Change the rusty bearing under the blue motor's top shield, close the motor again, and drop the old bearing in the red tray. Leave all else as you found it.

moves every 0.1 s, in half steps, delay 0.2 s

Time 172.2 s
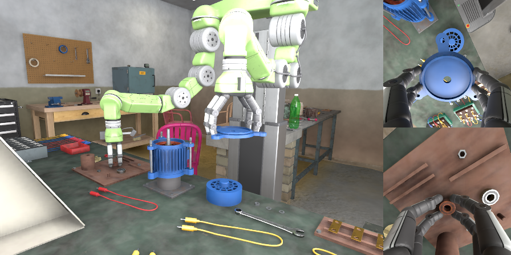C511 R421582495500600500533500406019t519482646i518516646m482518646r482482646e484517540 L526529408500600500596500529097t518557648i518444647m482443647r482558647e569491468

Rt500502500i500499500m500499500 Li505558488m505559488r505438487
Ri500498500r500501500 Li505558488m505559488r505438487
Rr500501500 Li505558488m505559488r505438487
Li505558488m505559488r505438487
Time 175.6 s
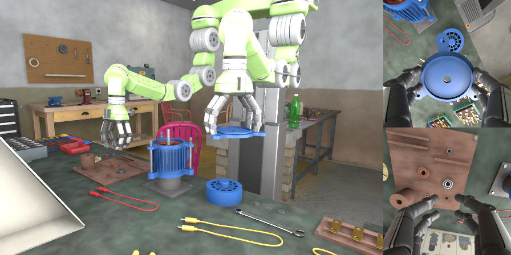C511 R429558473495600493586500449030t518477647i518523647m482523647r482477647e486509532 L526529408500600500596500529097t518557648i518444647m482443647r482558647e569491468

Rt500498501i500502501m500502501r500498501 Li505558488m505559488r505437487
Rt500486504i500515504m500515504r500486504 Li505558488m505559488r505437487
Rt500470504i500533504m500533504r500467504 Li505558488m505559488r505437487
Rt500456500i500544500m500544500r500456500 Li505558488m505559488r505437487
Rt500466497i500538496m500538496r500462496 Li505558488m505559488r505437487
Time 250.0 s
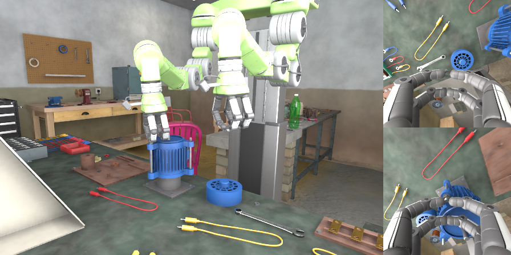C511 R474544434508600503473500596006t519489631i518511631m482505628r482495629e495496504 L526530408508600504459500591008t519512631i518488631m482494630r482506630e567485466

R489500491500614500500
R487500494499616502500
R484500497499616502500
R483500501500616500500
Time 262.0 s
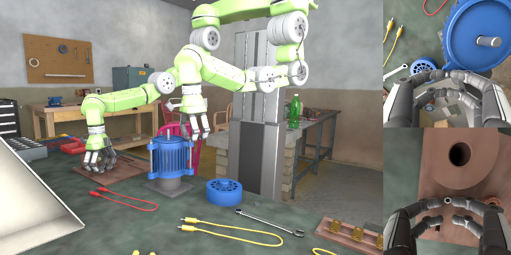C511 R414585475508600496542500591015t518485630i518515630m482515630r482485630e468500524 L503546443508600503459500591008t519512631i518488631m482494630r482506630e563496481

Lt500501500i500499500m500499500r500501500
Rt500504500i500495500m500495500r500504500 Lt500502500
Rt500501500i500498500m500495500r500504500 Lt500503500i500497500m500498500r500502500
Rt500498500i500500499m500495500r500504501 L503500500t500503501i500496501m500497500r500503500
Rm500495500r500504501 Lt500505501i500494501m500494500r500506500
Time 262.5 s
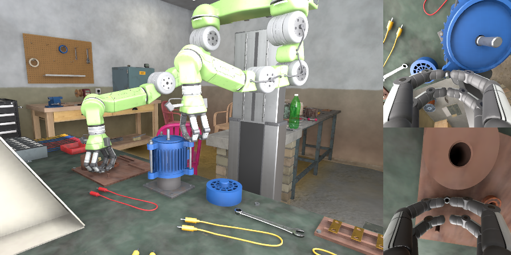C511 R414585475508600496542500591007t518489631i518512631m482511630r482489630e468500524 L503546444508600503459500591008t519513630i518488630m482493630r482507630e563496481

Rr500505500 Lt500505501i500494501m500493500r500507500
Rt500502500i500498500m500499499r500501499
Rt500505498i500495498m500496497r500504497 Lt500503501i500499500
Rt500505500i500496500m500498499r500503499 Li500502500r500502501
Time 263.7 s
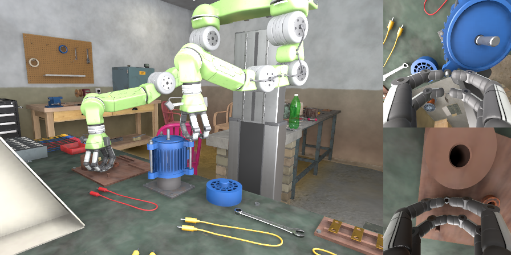C511 R414584475508600496542500591007t518489631i518511630m482505630r482494631e468500524 L503544443508600504459500591010t519514629i518487629m482489629r482511628e563495481

R504412501500478500500e500486500 L547446477500516500500e517478496
R510400501500456500500e500490497 L578476459500524500500e532508496
R518392497500440500500 L593496448500528500500
R531392495501428498500 L595506445501530498500
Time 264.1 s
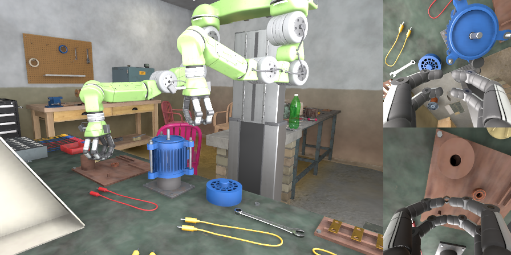C511 R414570475508600497535500594007t518489631i518511630m482505630r482494631e470499526 L507532441508600503465500594013t519515630i518485630m482485630r482515630e565488481

R546398495503420500500 L593516448501530498500
R561406494503416500500 L590526451498532499500
R577422493501414498500 L588538454498534499500
R590438491503414497500e551436505 L582550457498534499500e524550500
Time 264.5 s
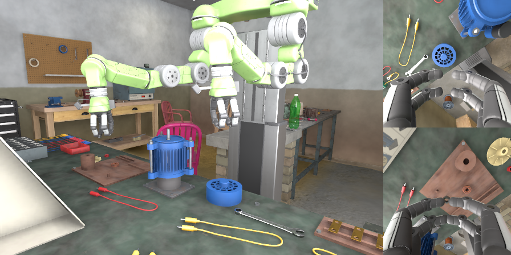C511 R420547475508600501485501599007t518489631i518511630m482505630r482494631e474492525 L527533430508600502486499599014t519515630i518485630m482485631r482515630e574493481

R601454490503418497500e559456509 L571564464498536499500e521550503
R607468490501422498500 L560576467498538499500
R611486491501428498500 L548590475498536499500e516552509
R613492489501434498500e555516513 L533592481498534499500e509518508
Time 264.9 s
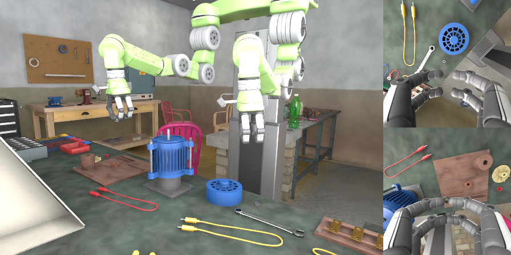C511 R438533473505600505430500572007t518489631i518511630m482505630r482494631e485482527 L544544420508600499512500599014t519515630i518485630m482485631r482515630e580504482

R611502491501434498500 L521602491498532499500
R606510491501436498500e527510508 L510600498497528500500e508564512
R576532495503450497500e530534508 L503586500496516502500e505548507
R544552498501466498500 L500568500499506502500
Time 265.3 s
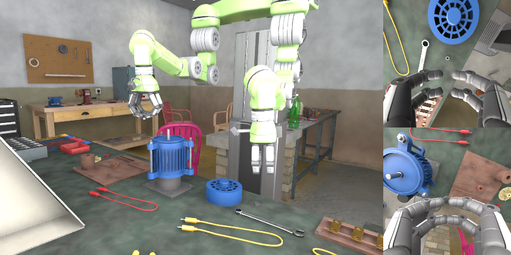C511 R462531470501600507404499528007t518489631i518511630m482505630r482494631e498484532 L552565415509600498537499593014t519515630i518485630m482485631r482515630e583512484

R518546500 L499546504
R504522501 L497522503
R500508503500498500500 Le502514504
L502502504
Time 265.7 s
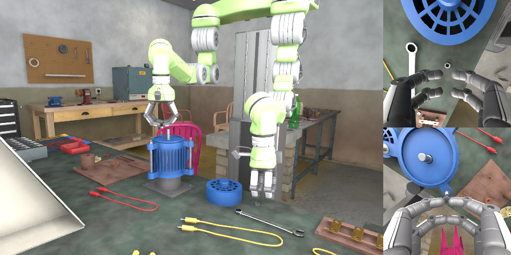C511 R473539469500600509400499501007t518489631i518511630m482505630r482494631e503491533 L553580415508600497544499590014t519515630i518485630m482485631r482515630e584519485

hold
hold
hold
hold
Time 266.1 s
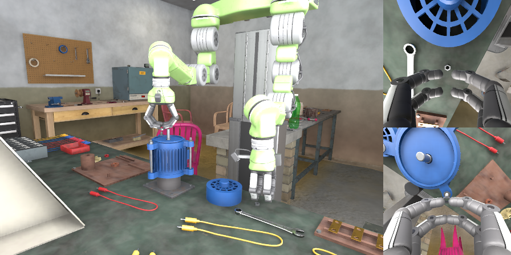C511 R473540469499600509400499500007t518489631i518511630m482505630r482494631e504491533 L552581415508600497544499590014t519515630i518485630m482485631r482515630e584520485

R500500503
hold
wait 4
R499500502 L497498503
hold
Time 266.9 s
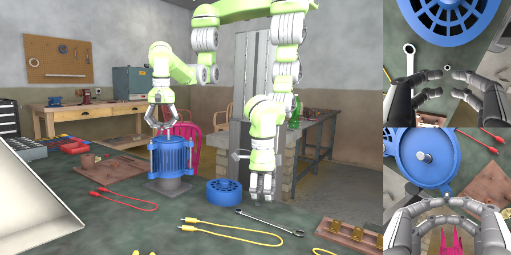C511 R473540469500600509400499501007t518489631i518511630m482505630r482494631e504491533 L552581415508600497544499590014t519515630i518485630m482485631r482515630e584520485

hold
hold
R500502503 L502500501
R500506503 L500504503500502500500
R500506503 L497510503500506500500
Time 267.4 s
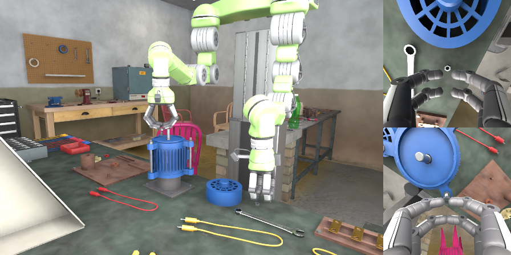C511 R473541469500600509400499501007t518489631i518511630m482505630r482494631e503492533 L552581415508600497544499590014t519515630i518485630m482485631r482515630e584520485

R500504503 L497516503499508502500
R500502503 L499518502
L500518503
R500502503 L499512502
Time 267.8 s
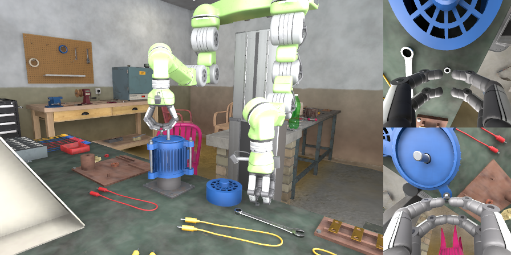C511 R473542469500600509400500501007t518489631i518511630m482505630r482494631e503492533 L552584415507600496547500588014t519515630i518485630m482485631r482515630e584521485

hold
R500502503 L502500501
R500502503 L502500501
R500502503
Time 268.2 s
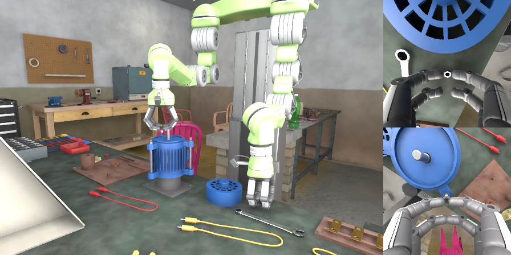C511 R473542469500600509400499501007t518489631i518511630m482505630r482494631e503493533 L551586415507600496547500588014t519515630i518485630m482485631r482515630e584521485

R500502503
R500504503
R500506503
R500506503
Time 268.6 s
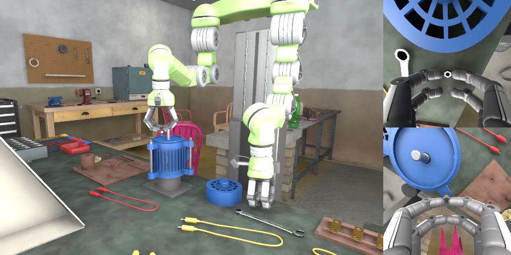C511 R473543469499600509400499500007t518489631i518511630m482505630r482494631e503493533 L552587415507600496547500588014t519515630i518485630m482485631r482515630e584522486

hold
hold
R503502503500520500500t501506497i500492496m500492496r500508496
R506502502500544500500t501509495i500488493m500488493r500512493
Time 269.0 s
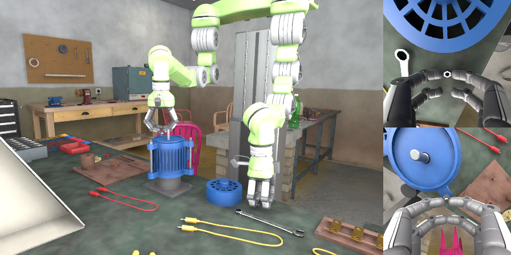C511 R473544469499600509400499500007t518488631i518511630m482505630r482494631e503494533 L552587415507600496547500588014t519515630i518485630m482485631r482515630e584522486

R511502499501574498500i500487493m500487492r500513492
R514502496500600500500e497512497
R514502493500612500500
R512502489500614500500e497516497
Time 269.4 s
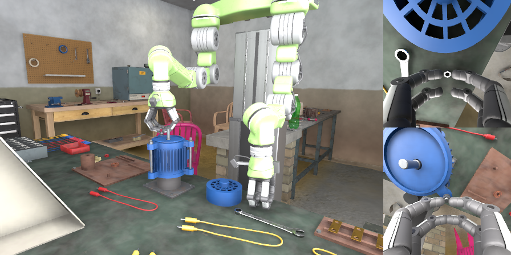C511 R475544469503600508405500531007t519489631i518511630m482505630r482494631e503495533 L552587415507600496547500588014t519515630i518485630m482485631r482515630e584522485

R509502487500614500500e497520497 Le500500500
R506502487500614500500
R502502486498616499500e497522497 Le498498499
R498502485498616499500
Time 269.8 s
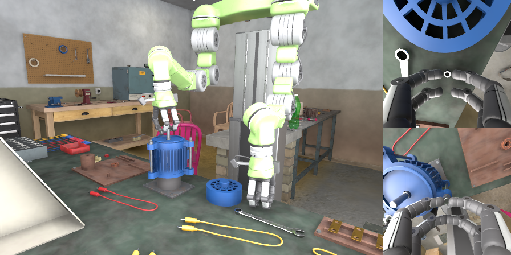C511 R478544466507600503459500591007t519489631i518511630m482505630r482494631e503499533 L552587415507600496547500588014t519515630i518485630m482485631r482515630e584522486

R493502486500614500500
R492502488501614498500
R488502490500614500500e498520496 Le500498500
R485502493498614499500
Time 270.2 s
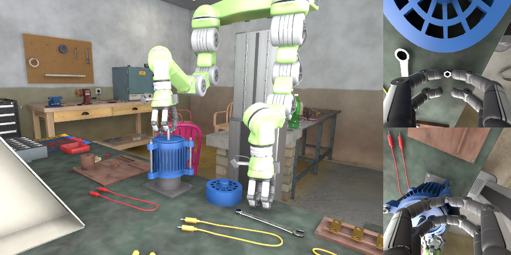C511 R478544462507600496542500591007t519489631i518511630m482505630r482494631e503504532 L552587415507600496547500588014t519515630i518485630m482485631r482515630e584522485

R484502497498614499500
R482504500500616500500
R482504503500616500500
R483504507500614500500e500508497
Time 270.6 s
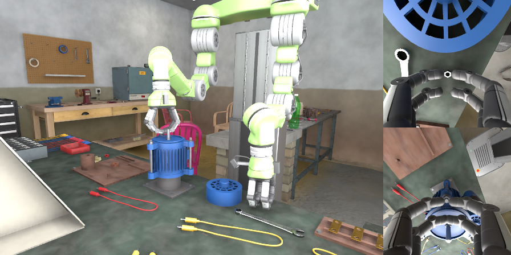C511 R475544459502600491596500529007t519489631i518511630m482505630r482494631e502509531 L552587415507600496547500588014t519515630i518485630m482485631r482515630e584521486

R485504511500614500500e502500501
R485504514500614500500e502494501 Le498508499
R488502516500614500500e502494504
R491502519500614500500e500494503
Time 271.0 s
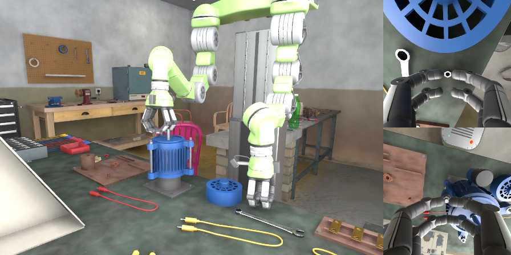C511 R471544460495600493584500446007t519489631i518511630m482505630r482494631e502511530 L551587415507600496547500588014t519515630i518485630m482485631r482515630e584521485

R496504520499614502500e503486505 Le498506499
R499504520500614500500e503480505 Le498512499
R503504521500614500500e503476505 Le498508499
R507502519500614500500
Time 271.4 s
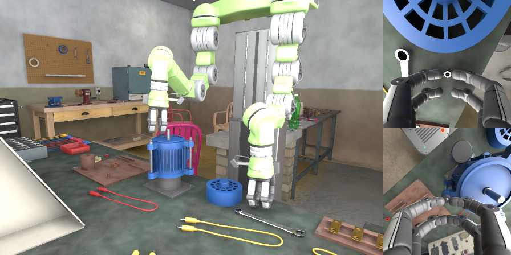C511 R468544463491600499516500401007t519489631i518511630m482505630r482494631e502508531 L552587415507600496547500588014t519515630i518485630m482485631r482515630e584522486

R510504519500614500500
R512504516500614500500t499509494i501487492
R515502513502614501500i501487492
R516502509502610501500i501487492
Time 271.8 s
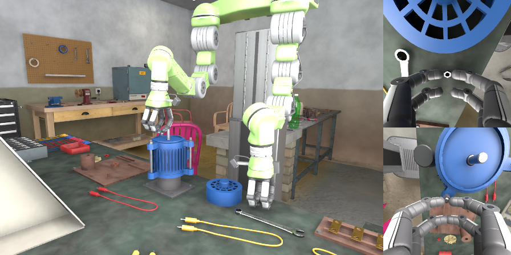C511 R469544467494600505436500423007t519489631i518511630m482505630r482494631e502506531 L552587415507600496547500588014t519515630i518485630m482485631r482515630e584523486

R513502506500588500500i501487492
R508502507500558500500i501487492
R502502504501528498500i501487492
Ri501487492
